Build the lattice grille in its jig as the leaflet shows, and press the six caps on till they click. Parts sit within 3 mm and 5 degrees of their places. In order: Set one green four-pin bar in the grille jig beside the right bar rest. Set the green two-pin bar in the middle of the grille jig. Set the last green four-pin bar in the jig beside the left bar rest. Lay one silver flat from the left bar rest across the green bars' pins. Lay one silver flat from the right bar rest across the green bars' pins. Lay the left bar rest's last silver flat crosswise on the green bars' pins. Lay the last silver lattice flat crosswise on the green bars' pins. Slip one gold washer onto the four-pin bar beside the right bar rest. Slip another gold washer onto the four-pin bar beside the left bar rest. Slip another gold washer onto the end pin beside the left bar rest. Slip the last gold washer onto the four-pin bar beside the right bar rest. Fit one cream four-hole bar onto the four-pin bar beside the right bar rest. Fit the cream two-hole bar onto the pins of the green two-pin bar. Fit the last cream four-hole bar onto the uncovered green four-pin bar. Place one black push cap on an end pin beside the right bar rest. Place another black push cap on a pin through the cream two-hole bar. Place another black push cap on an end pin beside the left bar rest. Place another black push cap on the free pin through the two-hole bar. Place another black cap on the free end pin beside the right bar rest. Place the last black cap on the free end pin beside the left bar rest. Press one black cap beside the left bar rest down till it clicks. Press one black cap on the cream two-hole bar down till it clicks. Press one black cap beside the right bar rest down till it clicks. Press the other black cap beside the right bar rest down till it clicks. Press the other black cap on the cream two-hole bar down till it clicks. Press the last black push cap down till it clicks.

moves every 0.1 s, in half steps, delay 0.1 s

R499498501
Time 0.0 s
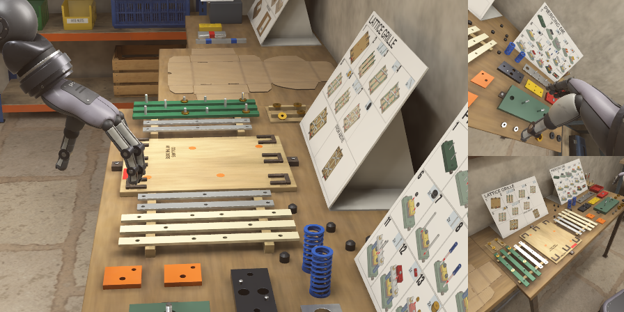C524 R460595462500600500598500479080t513490603i518589604m503590605r489590602e368522474

B501503502
B503510509
B506520518
B509530527
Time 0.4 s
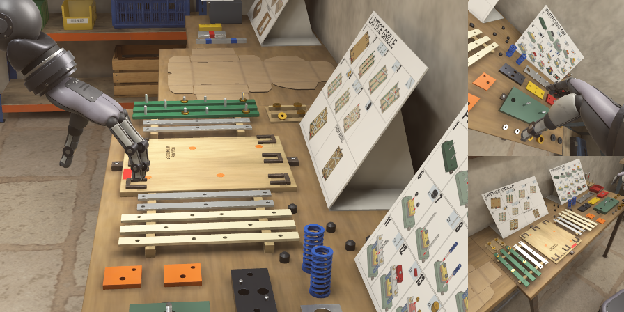C524 R461595466500600501598500480080t513490603i518589604m503590605r489590602e370522475

B512540535
B514548542
B515555548
B516561552
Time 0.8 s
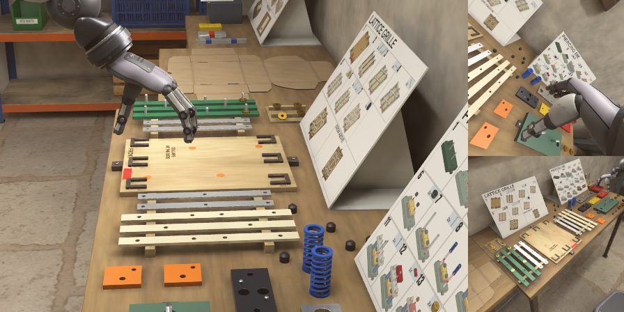C524 R475595499500600500600500491080t513490603i518589604m503590605r489590602e382522495

B517565556
B518567558
B518567559
B518566558
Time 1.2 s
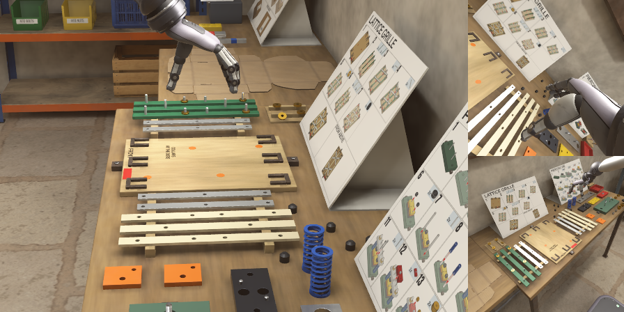C524 R489595550500600500600500508080t513490603i518589604m503590605r489590602e397522530

B517563555
B516559551
B514553546
B512545540
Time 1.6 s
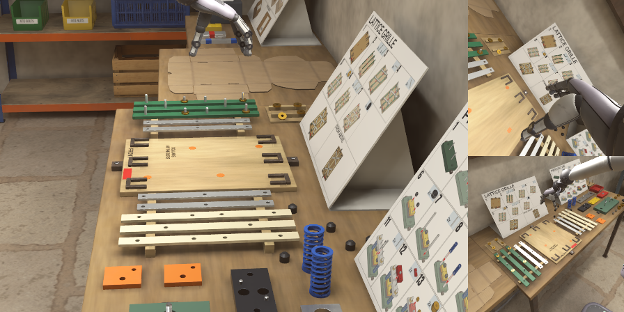C524 R495596601500600500597500523080t513490603i518589604m503590605r489590602e407522567

R497498497 B510537533
B508527524
B506517515
hold
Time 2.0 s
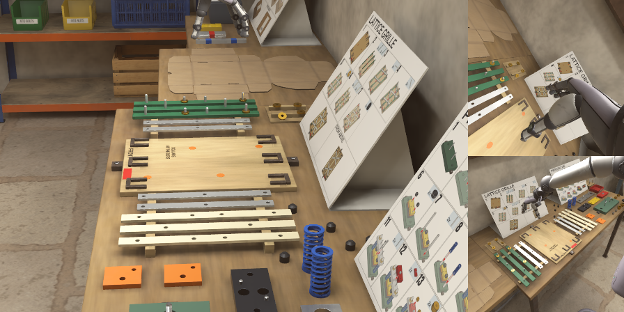C524 R493595629500600500595500532080t513490603i518589604m503590605r489590602e409522590

hold
hold
hold
hold
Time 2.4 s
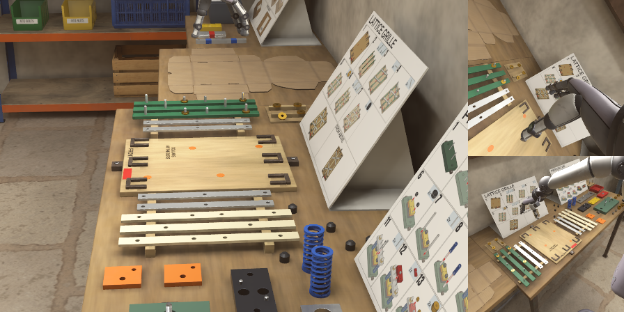C524 R494595630500600500595500532080t513490603i518589604m503590605r489590602e410522593

hold
hold
hold
R495498510500492500500t500508501i500492501m500492500r500492500
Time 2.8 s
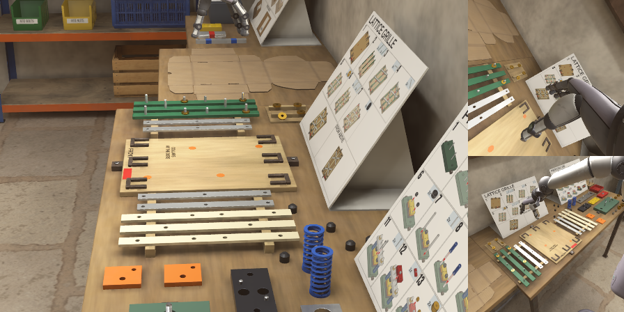C524 R494595630500600500595500532080t513490603i518589604m503590605r489590602e410522593

R492498524501482501500t500512501i500488501m500488500r500488500
R485500546501466501500t500512501i500487501m500488500r500488500
R478500565504450502500t500512500i500489500m500488500r500488500
R473500583504436502500t500512500i500489500m500488500r500488500
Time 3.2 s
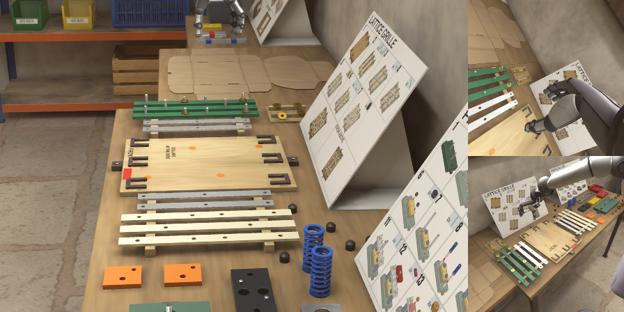C524 R492596635499600501590501544062t513502605i518576606m503577605r490578602e411523591

R471498593505428503500t500511500i500490500m500488500r500488500
R469502597505426503500t500511500i500489500m500488500r500489500
R470510599507424505500t500504500i500498500m500499500r500495500
R469524600505424506500t501515497i500492498m500496499r500496500
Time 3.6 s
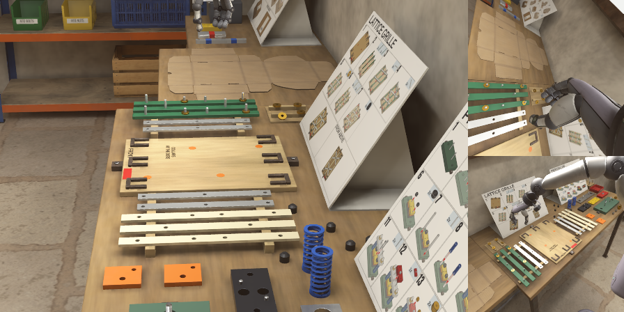C524 R487596650497600502566501576035t513515605i518563606m503563605r490563602e420528584

R469538600505424506500t500503500i500497500m500497500
R471560596503426506500t501509498i500492499m500495499
R471580590504430504500t500497501i500501500m500498500
R476600578501440504500
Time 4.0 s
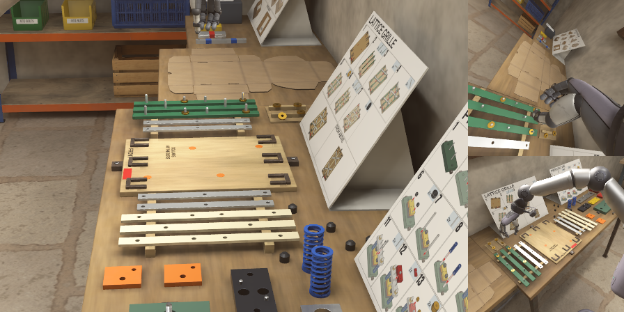C524 R483603666492600501528501596022t513523604i518557605m503560605r490561602e432542588

R478612565503452503500
R483622547501466501500
R487626533501476501500
R490618519501484501500
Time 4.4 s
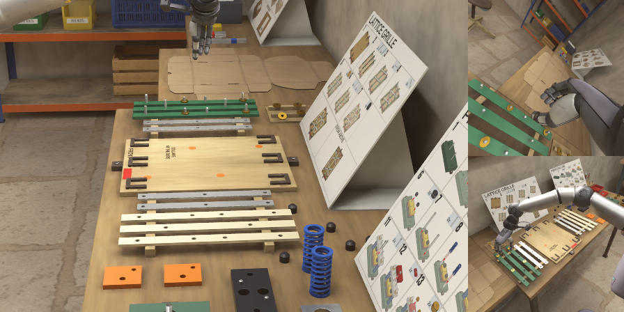C524 R480622676490600500501500600027t513520604i518560605m503560605r490561602e439560598

R492606512
R495578507500496500500
R497552503
R499526501
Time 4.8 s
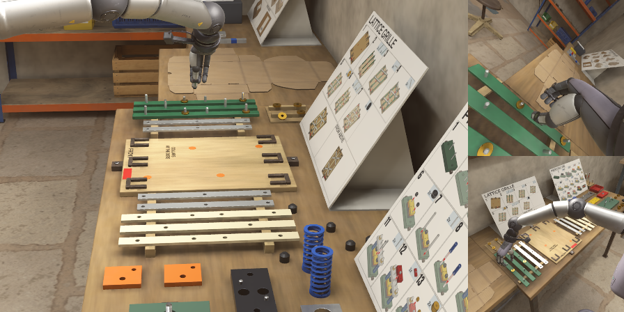C524 R479639679489599500495500600027t513520604i518560605m503560605r490561602e440573603

hold
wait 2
R497498500
hold
hold
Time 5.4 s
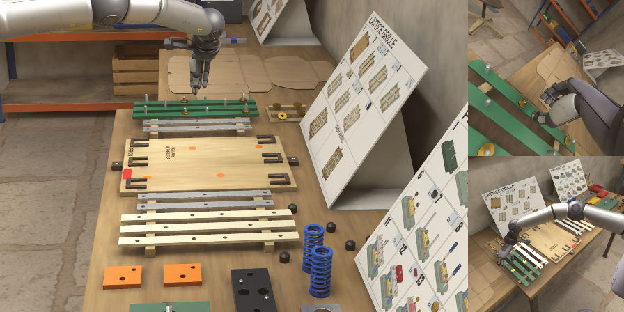C524 R479641679489599499495500600027t513520604i518560605m503560605r490561602e440575604

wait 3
R497496500
hold
hold
R497498500
hold
hold
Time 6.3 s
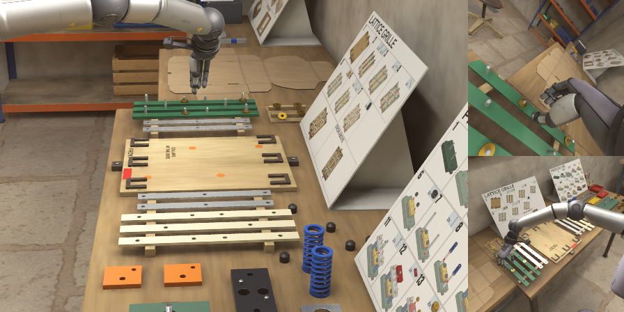C524 R479641679489599499495500600027t513520604i518560605m503560605r490561602e440575604

R499508499
R499520496
R499536496
R499546499
R497542500
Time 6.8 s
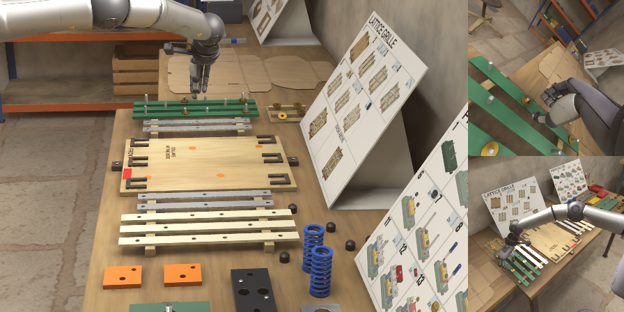C524 R479645678489599499495500600027t513520604i518560605m503560605r490561602e440576604

R497532500
R499516501
hold
hold
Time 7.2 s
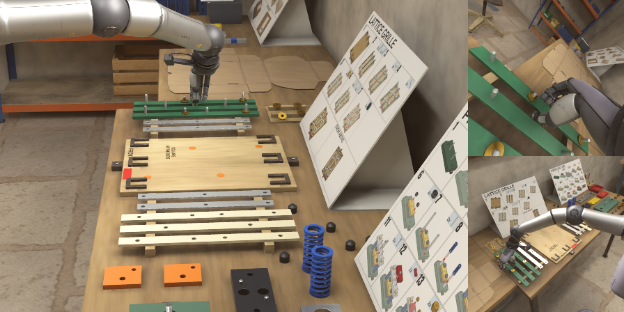C524 R479650678489599499495500600027t513520604i518560605m503560605r490561602e440581605

Rt500504500i500497500m500496500r500495500
Rt500505500
Ri500497500m500496500r500495500
Rt500504500i500497500m500496500r500494500
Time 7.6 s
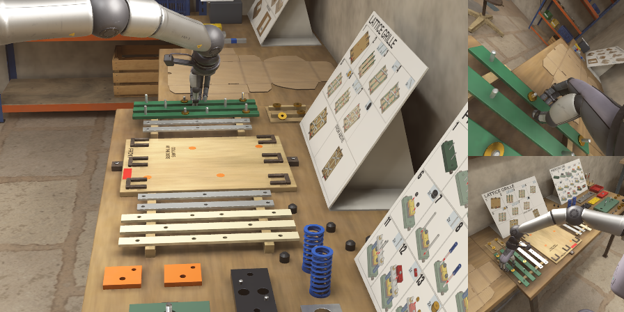C524 R479650678489599499495500600021t513523605i518558605m503556605r490557602e440581605

Rt500499500i500497501m500498501r500499500
Ri500497501m500501500
Ri500496500
Rt500502499i500497499m500498499r500498499
Rt500509498i500495498m500496499
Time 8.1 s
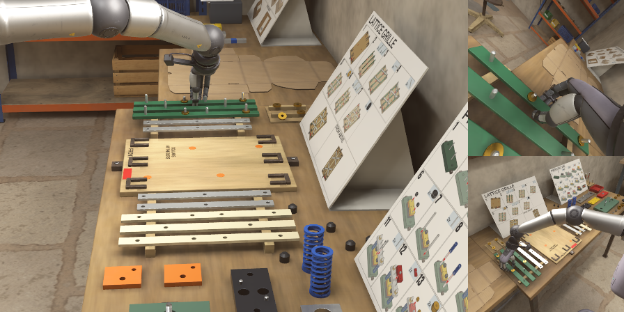C524 R479650678489599499495500600021t513522605i518554606m503556605r489556603e440581605

Rt501517495i500491497m500494498r500497499
Rt502521493i499488496m500493498
Rr500497499
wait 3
Re497488505
Re494480514
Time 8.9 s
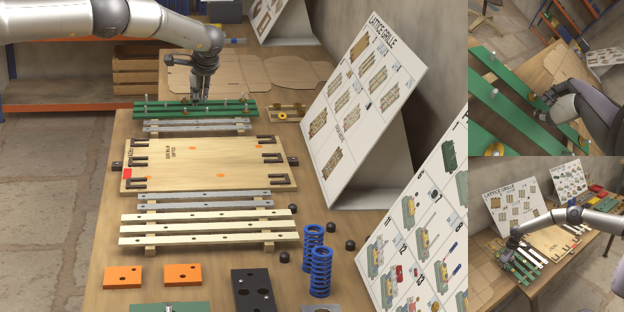C524 R479650678489599499495500600017t513524604i517553605m503554605r489555602e440581605

Re489476518
Re490476519
Re490476519
R499492499
R499480499
R499458493501506499500e494438508
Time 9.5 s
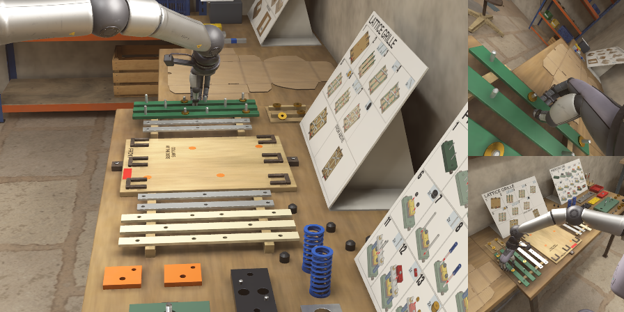C524 R479650678489599499495500600017t513524604i517553605m503554605r489555602e440581605

R500434482501516499500e478388520
R505422461499534499500
R511434434499556499500
R511456413500572500500t500519493
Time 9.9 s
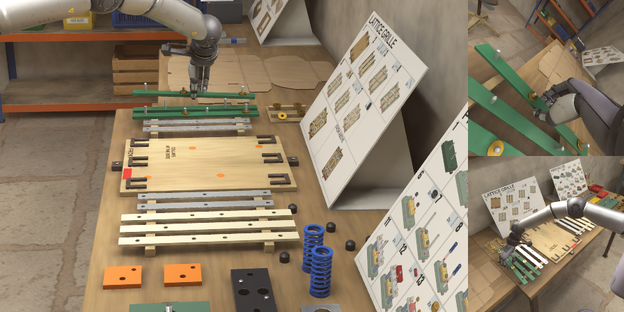C524 R479642676490599500502500600017t514524604i517554605m503554605r489554602e437566606

R508478401501580501500
R507488400501582501500
R507492400500582500500
R507494400500584500500
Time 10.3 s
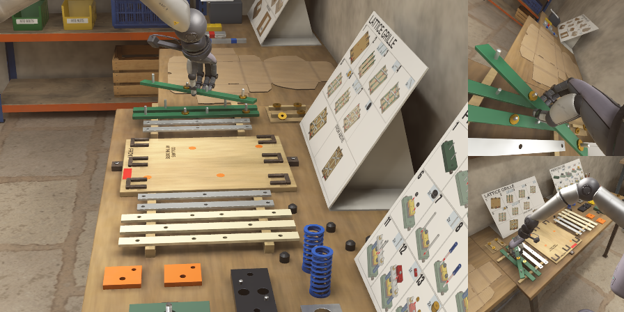C524 R481637661491599505544499590016t513524604i517554605m503554605r489554602e435549596

R507496400500584500500
R507496400500584500500
R507496400499584501500
R507496400499584501500
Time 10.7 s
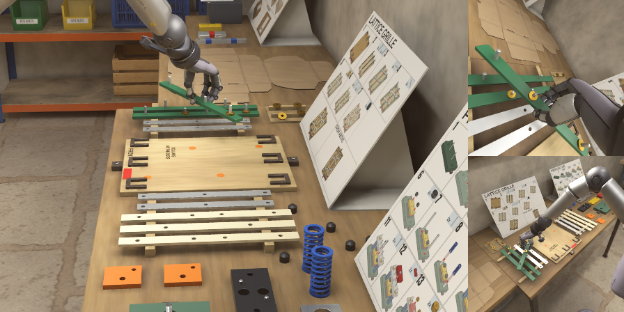C524 R483637645494599510581499559016t513524604i517554605m503554605r489554602e430540590

R507496400500584500500e468470521
R508494401499584499500e470476529
R508494401499584499500t499519494m501493497e468480542
R508496401497584500500e465488560
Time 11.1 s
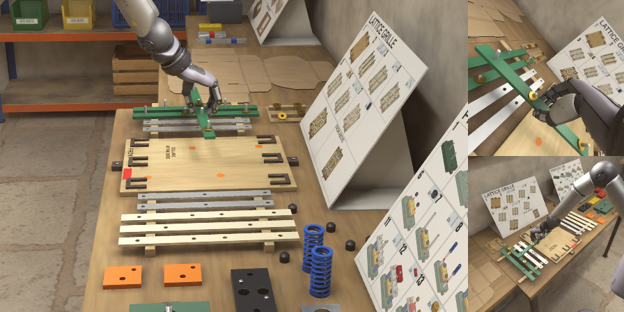C524 R484637628498599512599500515016t513524604i517554605m503554605r489554602e425535592

R508496401499584499500
R508494404500584500500e477502555
R508494404500584497500
R508494404500584500500
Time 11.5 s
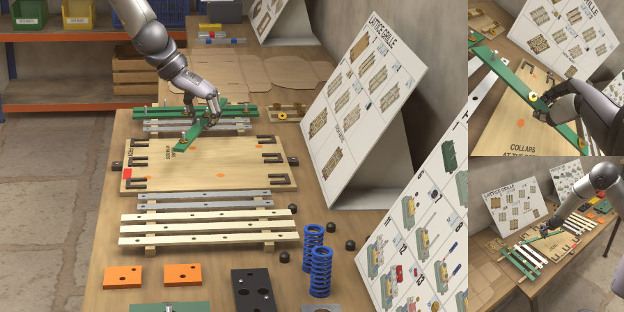C524 R486637611504599511594500467017t512524604i517553605m504554605r489554602e421533601

R507498403500584500500
R507498403500584500500
R507498403500584500500
R507496405500584500500
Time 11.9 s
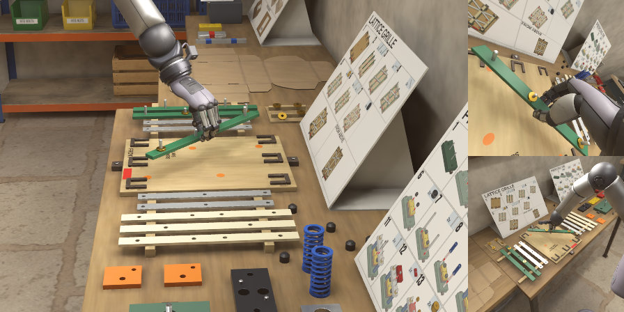C524 R488637595509599509568500426017t512524604i517553605m504554605r489554602e423534598

R507498405500582500500e533526459
R505510415500574500500
R504530432500558500500
R503544455500540500500
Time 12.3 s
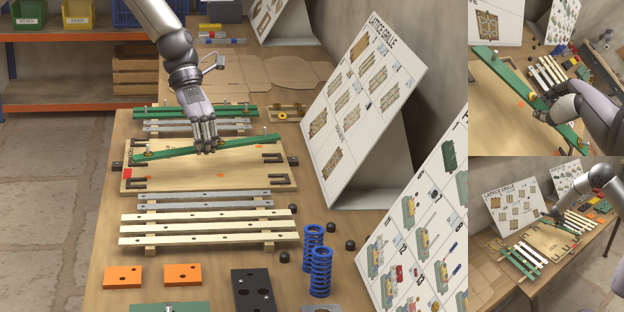C524 R490638579512599504527500404017t512524604i517553605m504554605r489554602e429538590

R500546476497522500500
R499534490
hold
Rt501520493i501489497r500499500
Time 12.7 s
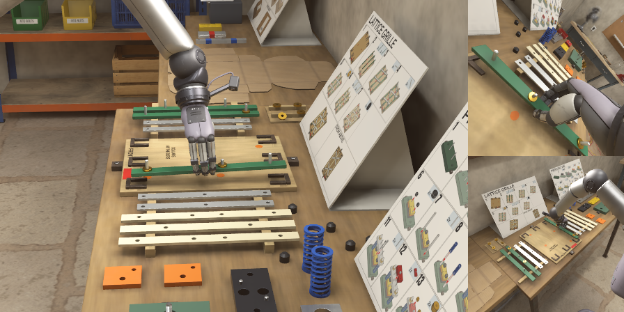C524 R490646573512599501509500400017t512524604i517553605m504554605r489554602e434545589

hold
hold
hold
R497496503501500499500
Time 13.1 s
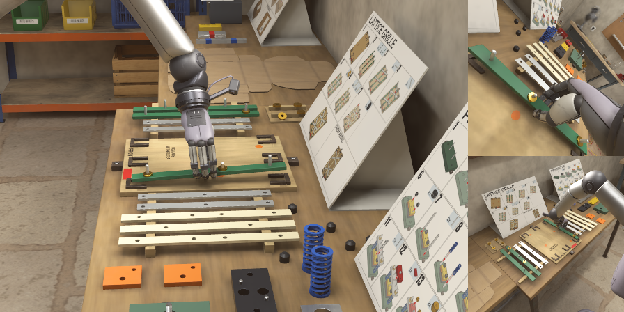C524 R490647572512599501509500400017t512524604i519553606m504554605r489555602e434546590

hold
hold
hold
Rt502520493i499490496r501497500
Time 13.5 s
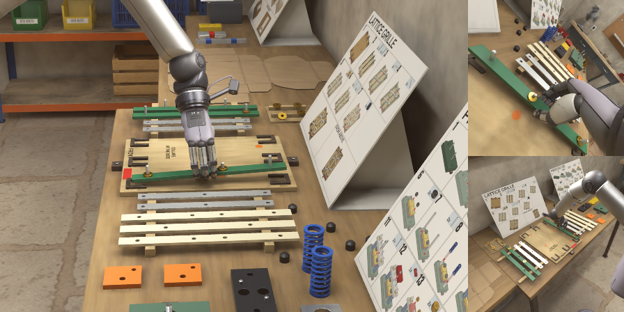C524 R490647573513599501509500400017t512524604i519553606m504554605r489555602e434546589

hold
R497492503
hold
hold
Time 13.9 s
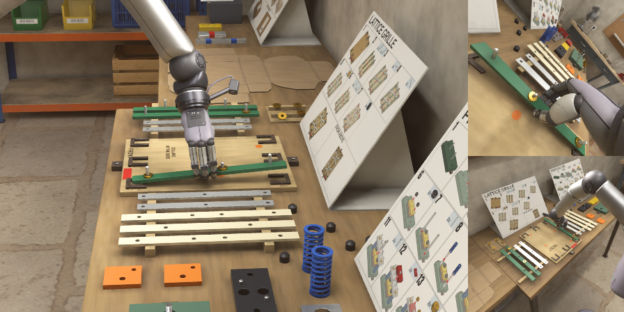C524 R490647573513599501509500400017t513524604i518553605m504554605r490554603e434546589

Rt502520493i499490497r500496499
hold
hold
R496500501498500504500
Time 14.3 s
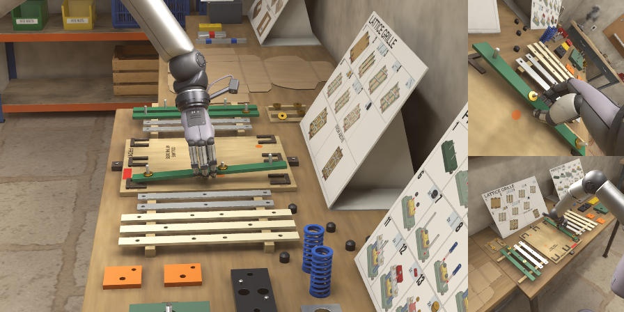C524 R490647573513599501509500400017t514524604i518553605m504553605r490553603e434545589

R494504500498500510500
R494508500498502513500
R496508498498502513500
R496508498
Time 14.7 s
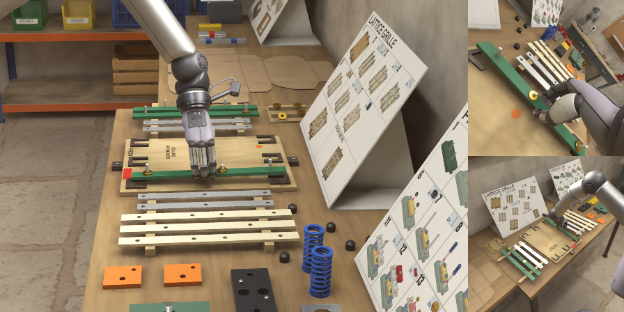C524 R490648573508600501509500400017t514524604i518554605m504553605r490553603e435547589

R497506500
R496504501501500501500
Rt499519493i499489496m500493497
hold
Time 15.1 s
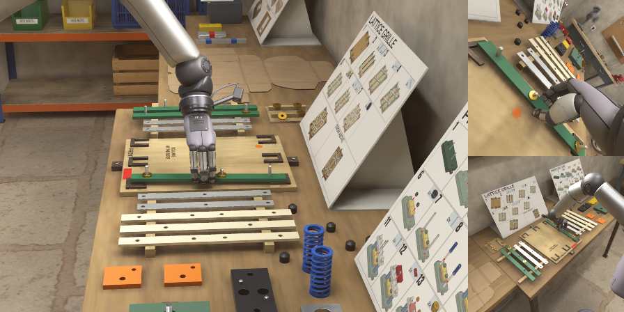C524 R490650572505600500508500400017t514524604i518554605m504553605r490553603e436549588

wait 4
R497494503
R497490503
R497490503499492499500
R499490501499486499500
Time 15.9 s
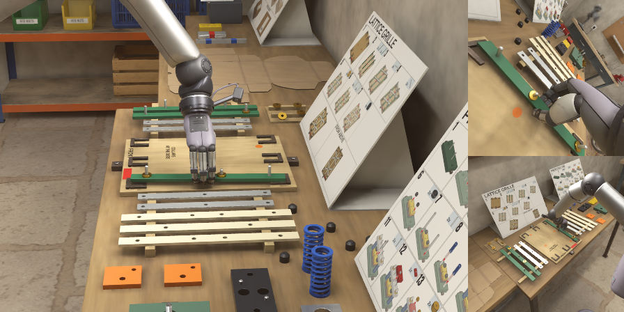C524 R489650572504600501508500400016t514524604i517553605m504553605r490553603e436549587

R497492500
hold
R499498501
R499502501
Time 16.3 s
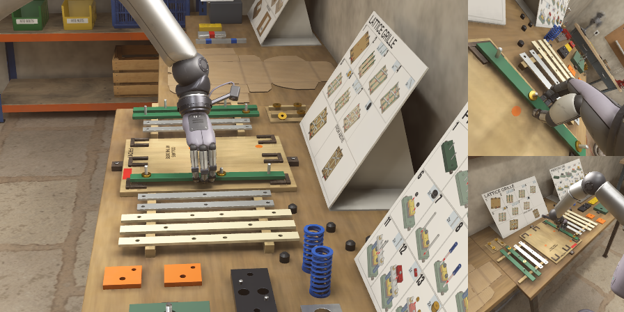C524 R490649572505600501514500401016t514524604i517553605m504553605r490553603e436548588

hold
hold
Rt498519494r500497499
hold
